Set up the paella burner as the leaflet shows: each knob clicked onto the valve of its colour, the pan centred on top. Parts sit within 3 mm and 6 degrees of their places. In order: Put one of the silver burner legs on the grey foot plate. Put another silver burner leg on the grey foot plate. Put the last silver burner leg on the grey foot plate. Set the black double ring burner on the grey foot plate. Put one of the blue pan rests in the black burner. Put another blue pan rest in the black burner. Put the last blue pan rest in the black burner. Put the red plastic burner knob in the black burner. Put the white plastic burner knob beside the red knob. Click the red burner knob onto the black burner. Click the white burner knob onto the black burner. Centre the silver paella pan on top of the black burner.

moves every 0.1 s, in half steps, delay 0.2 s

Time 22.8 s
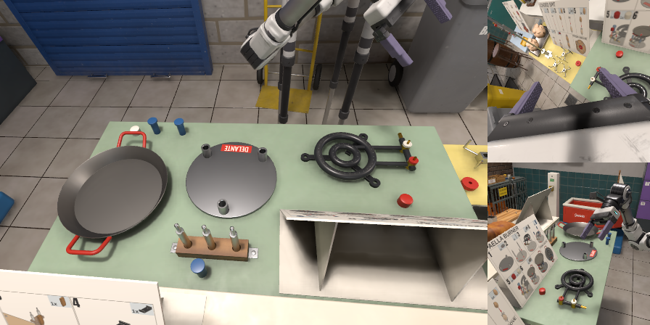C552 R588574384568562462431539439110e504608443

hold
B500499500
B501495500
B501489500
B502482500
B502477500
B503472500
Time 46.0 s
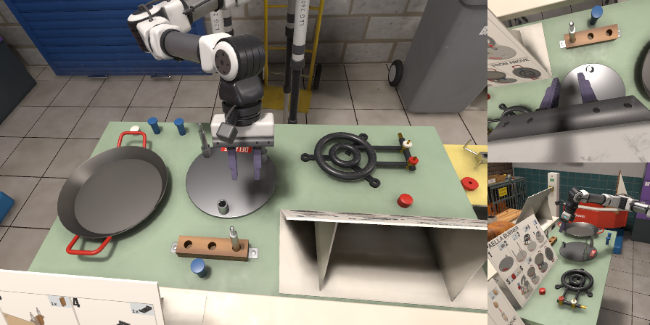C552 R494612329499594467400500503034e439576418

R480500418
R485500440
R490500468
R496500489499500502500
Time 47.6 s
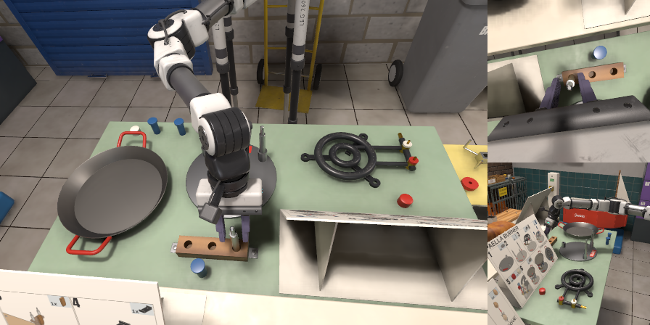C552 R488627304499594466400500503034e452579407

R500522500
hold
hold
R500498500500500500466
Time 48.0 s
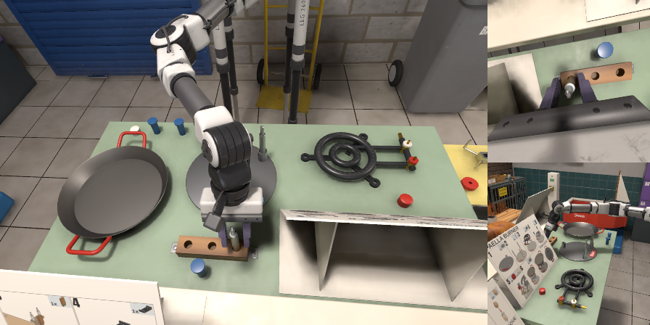C552 R488633304499594466400500503034e452583407

hold
R500500500
hold
hold
hold
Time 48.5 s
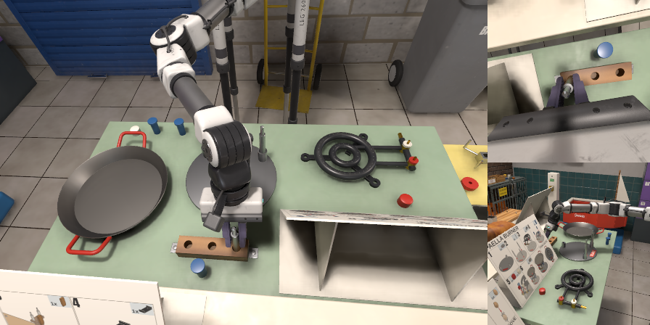C552 R488633304499594466400500503016e452583407

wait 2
R500482500
R500462500
R500438500
R500434503
R493440520500502500500e484482510
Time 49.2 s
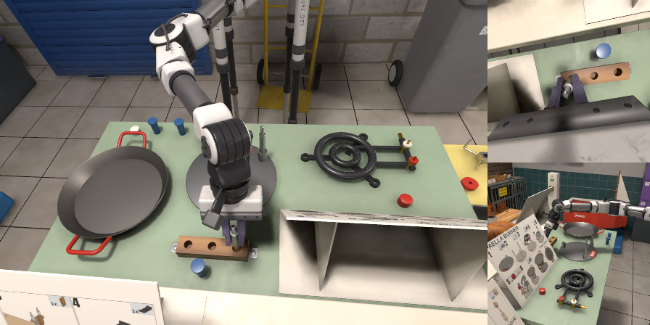C552 R488628304499594466400500503015e452580407

R485458543500504500500e465490526
R475482568500508500500e445504548
R469500584500510500500
R468514588501510498500
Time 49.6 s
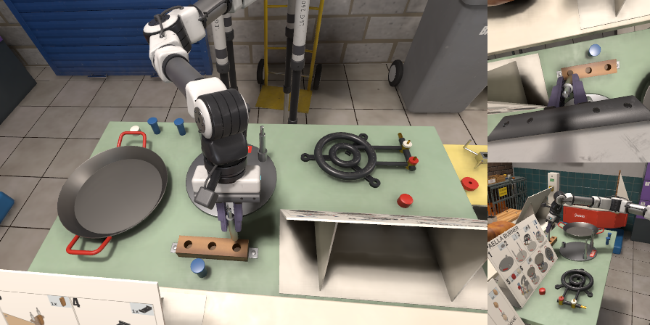C552 R487618308499594466400500504015e448577409

R471514582501508498500
R478510565503506500500
R486506545502506501500
R494504523
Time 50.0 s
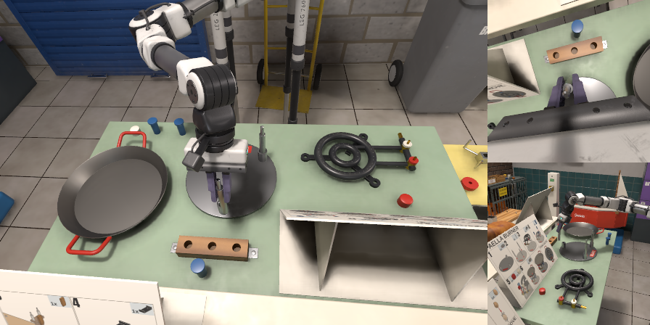C552 R481619325497594465401500511015e436580422

hold
hold
hold
hold
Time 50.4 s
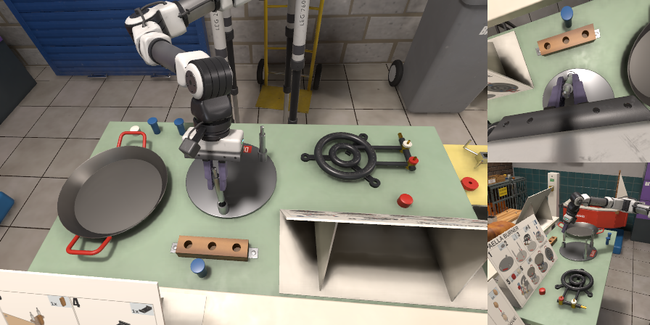C552 R479620331495594466401500513015e433580426

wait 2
R500510497
R501520496
R501524496
R501522498
R500524500
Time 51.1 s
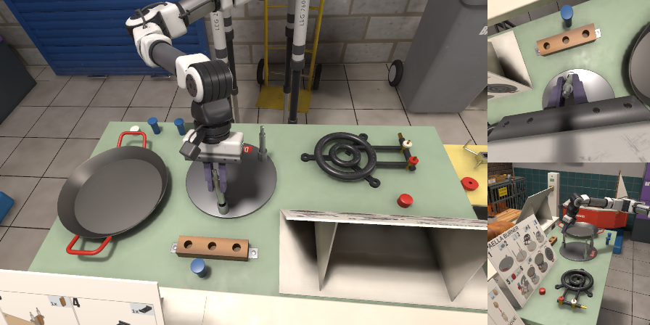C552 R479622331495594466401500513015e433581426

R500532500
R500536500
R500534500
R500520500
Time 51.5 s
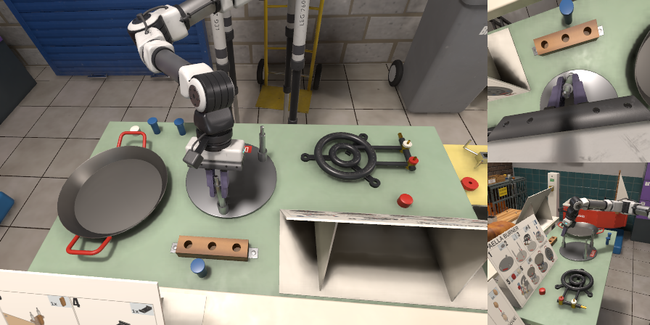C552 R479629330495594466401500513015e433585426

hold
hold
R502504501500500500519
hold
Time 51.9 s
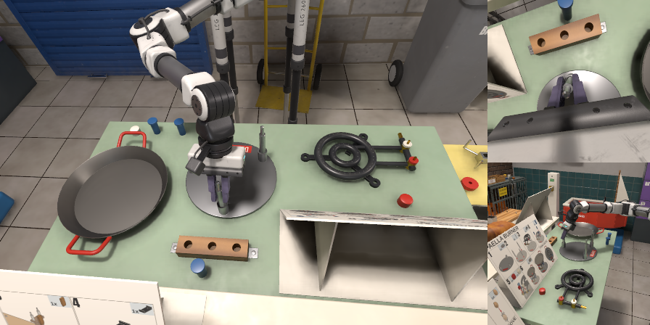C552 R479632330495594466401500514015e433586426

hold
hold
hold
hold
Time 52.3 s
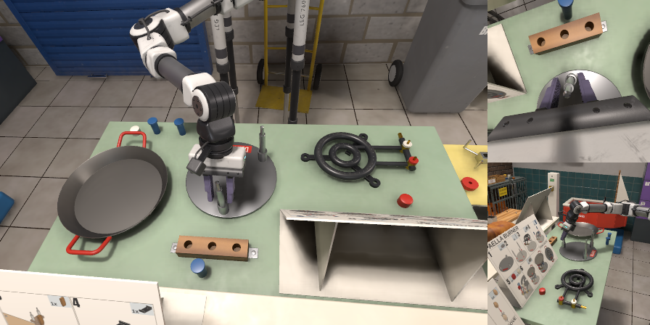C552 R479632330495594466401500514034e433586427

hold
hold
hold
hold
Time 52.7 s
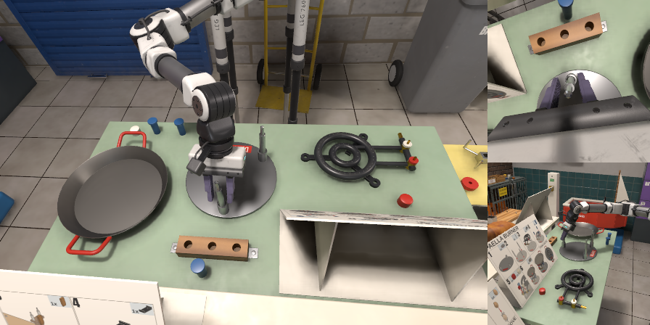C552 R479632330495594466401500514034e433586427

hold
hold
hold
hold
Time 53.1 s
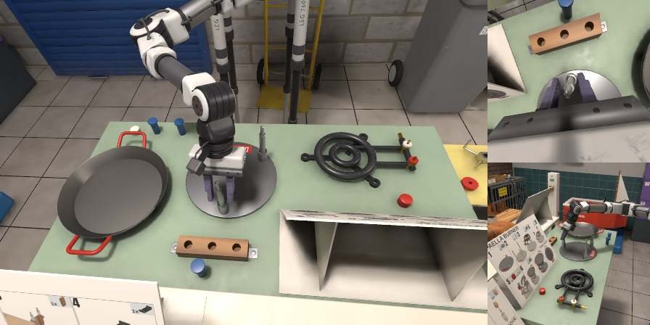C552 R479632330495594466401500514034e433586427

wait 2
R500478500
R500454500
R500430500
R500422500
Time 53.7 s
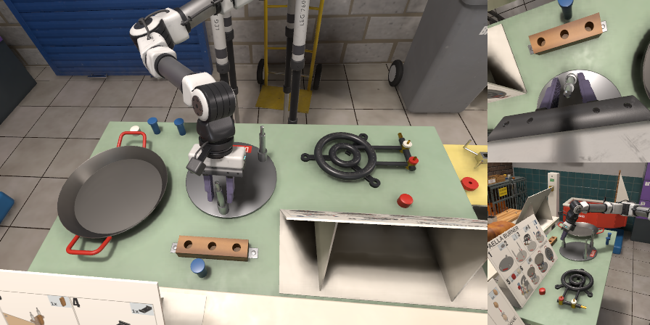C552 R479630330495594466401500514034e433584426

R498418499501500498500
R504422501503500500540
R534446513506498499540
R568478525508498499540
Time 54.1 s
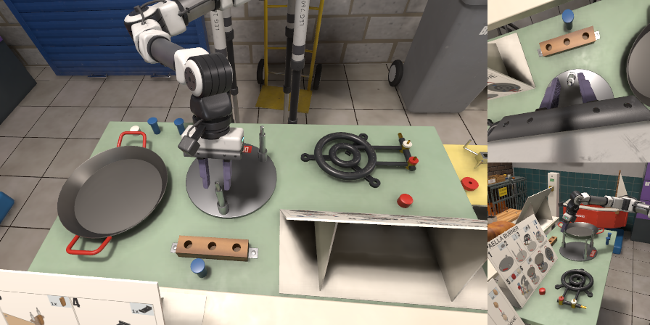C552 R479616331495594466401500513034e433578425

R593508535511498499537e528506466
R600524539511498499500
R606530541511498499500
R606532541511498499500
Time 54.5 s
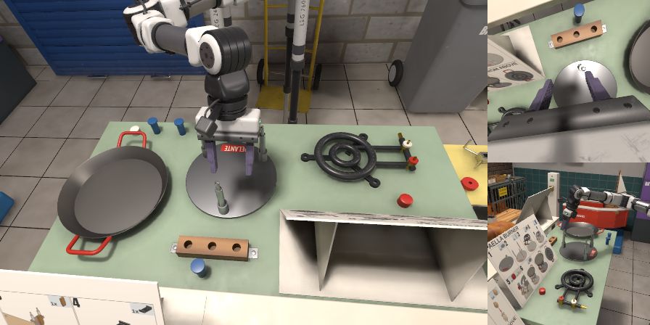C552 R490610335496596471401500512068e436574421

R606530541511498499500
R605530543511498499500
R603530542510498498500
R606530541510498498500
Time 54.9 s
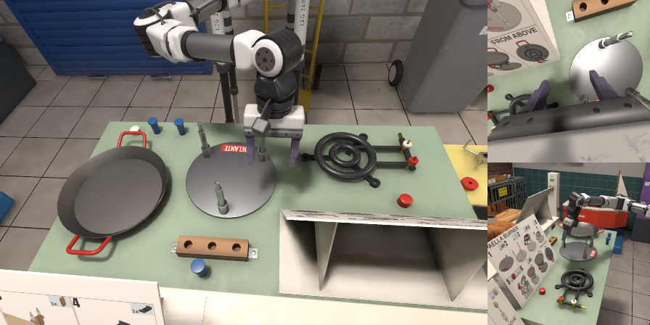C552 R511616343497598478401499511077e444576413

R606530541511498499500
R606530541511498499500
R605530540510500498500
R603530542510500498500e571526465
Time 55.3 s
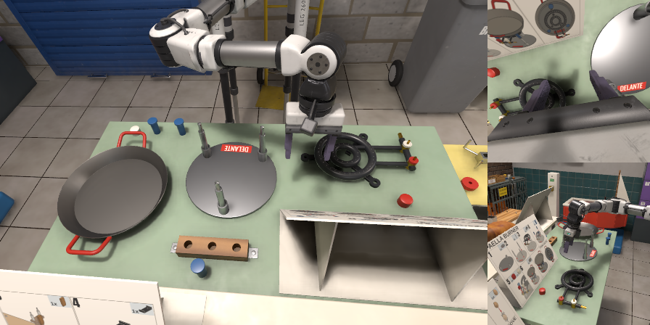C552 R532622352498599485400499510077e455578404

R603528542511498499500
R605528540511498499500
R600528539510498498500
R591526537507498498500
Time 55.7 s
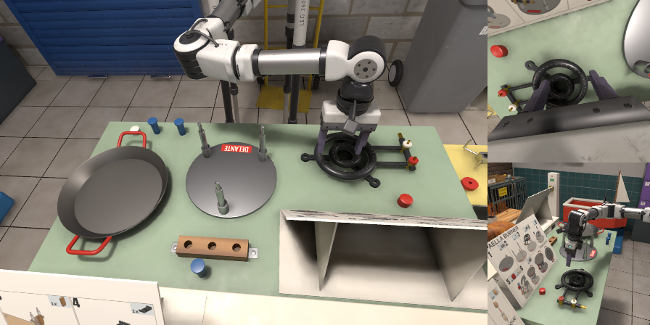C552 R555629362499600494400499509077e474583395

R572520529507498498500
R553514521
R528508510
hold
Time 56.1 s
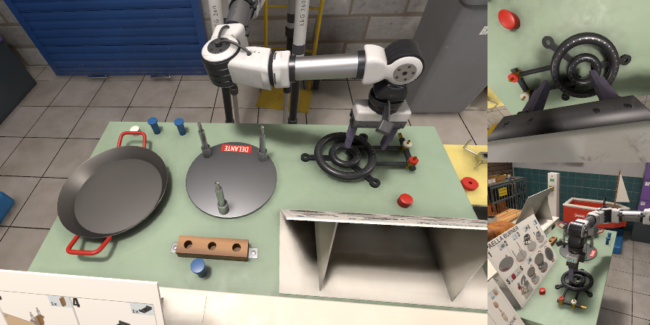C552 R571633368499600499400500507077e485585392

hold
hold
hold
R496520502
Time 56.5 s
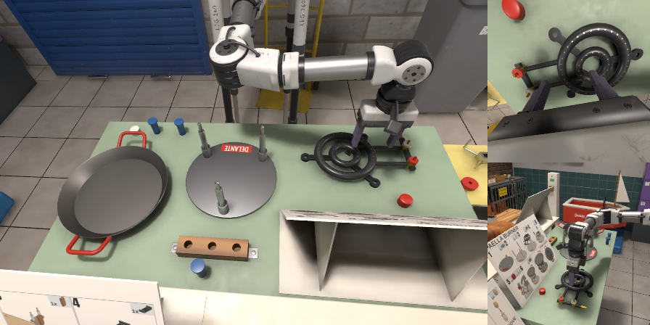C552 R575634369500600500400500507077e487585392

R493538505
R495550506
R500548503
R500546500
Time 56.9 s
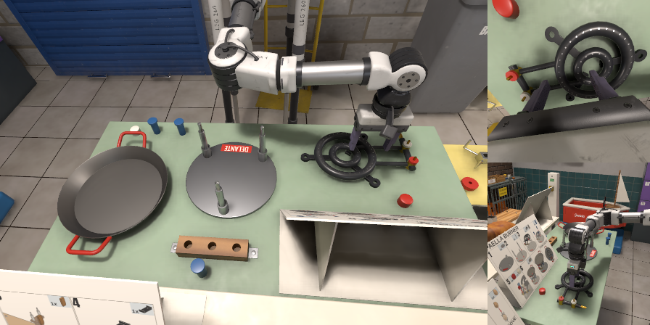C552 R574639370500600500400500507077e487587392

R500538500
R499524502
hold
R500500497500500500500
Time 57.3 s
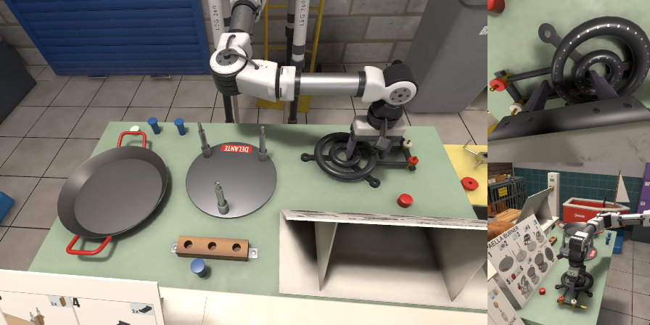C552 R574647370500600500400500507077e486591393

R501500498500500500478
hold
hold
hold
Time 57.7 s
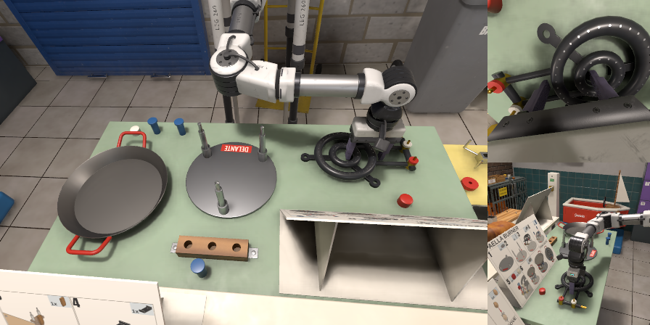C552 R574648370500600500400500507076e486592393

hold
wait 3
R498476499500498500500
R494454498500496500500
R475432492500486500500e477472499
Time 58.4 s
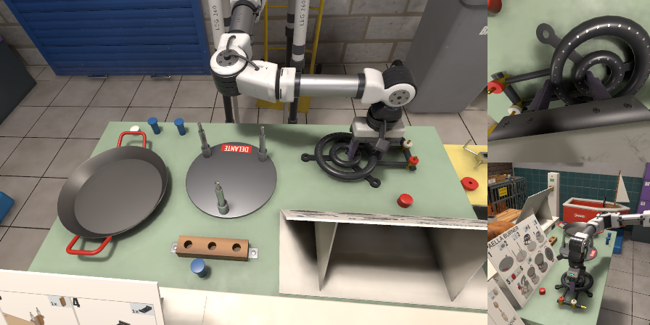C552 R574648370500600500400500508063e486592393

R453420487502476501500e467468502
R437420479500468500500e450464507
R431424477500464500500
R429430480500462503500
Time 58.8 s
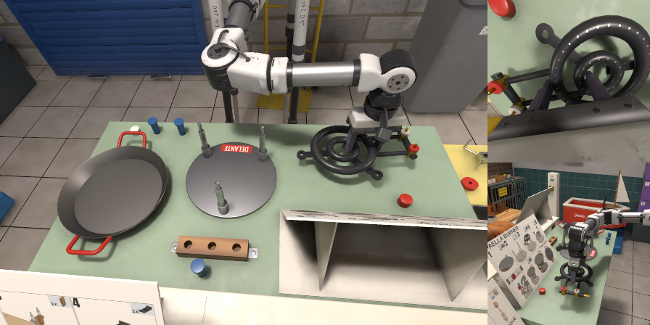C552 R568636368501600500400501495063e482588393

R428430477500462503500e446446515
R428430477499464502500e448434516
R427430478499464502500e451438519
R428436484499464502500
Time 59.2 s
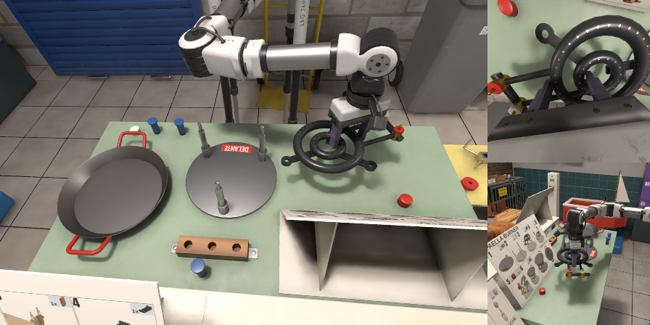C552 R554623363501600500405501469063e471580396

R426440485499462502500e451440527
R422450490499462502500e446446533
R421454494499462502500e447460536
R422466500499464502500e448482537
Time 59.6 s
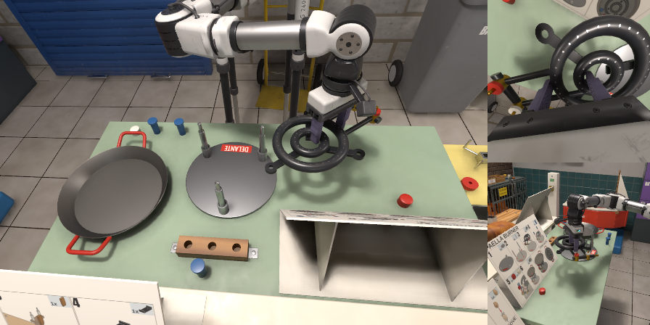C552 R539611360501600500417501444063e460569401

R419470503499464502500e446474543
R417478509499464502500e446462549
R415486515497464503500e441476555
R414494519497464503500e444496555
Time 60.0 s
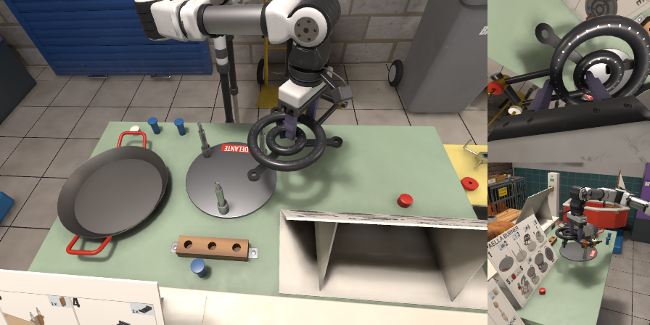C552 R523605360501600499434500424063e449563408

R413500524497464503500e443508559
R410508527500462503500e442518564
R409512531499462502500e447516567
R413512532499464502500
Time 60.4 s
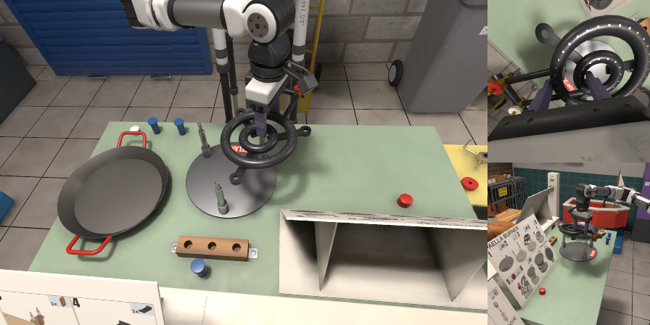C552 R505606364500600499456499410063e438562420

R420512530499468502500
R438506521499476502500
R456504515499482502500
R477498509
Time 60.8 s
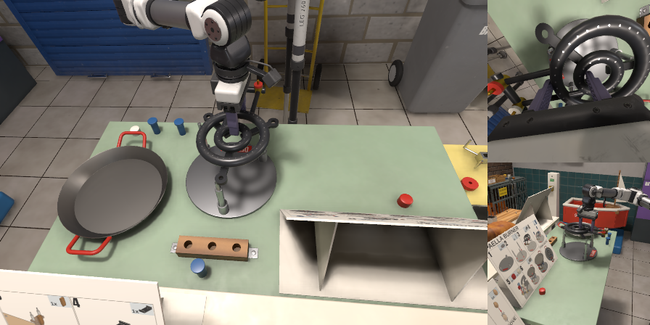C552 R489609369500600499480499402063e428566433

hold
hold
hold
hold
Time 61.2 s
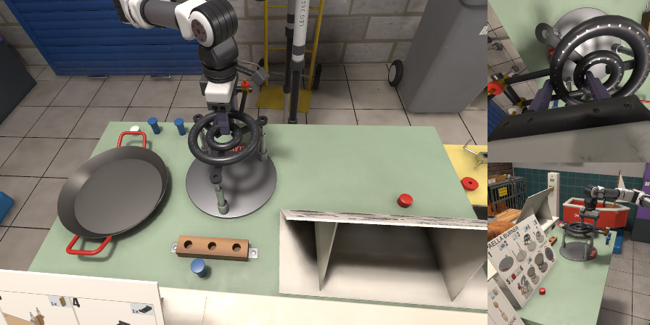C552 R484610371500600499486499401063e425567438

R500494500497498500500
hold
hold
hold
R500502500497500503500
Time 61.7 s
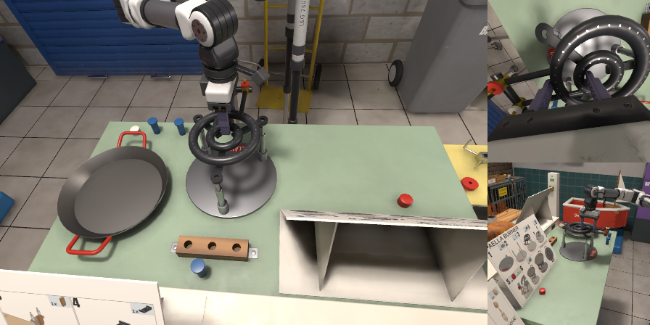C552 R484610371500600499486499401063e425567438

R499510502498500506500
R499514502
R500512500
R500516500497500500500
R500522500
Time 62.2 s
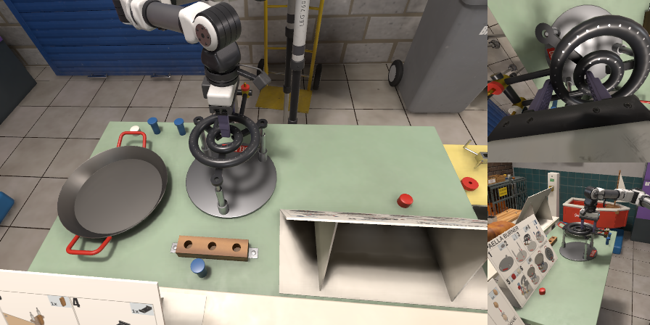C552 R484613371497600499486498401063e425567438

R499524502
R499522502
R500514500
hold
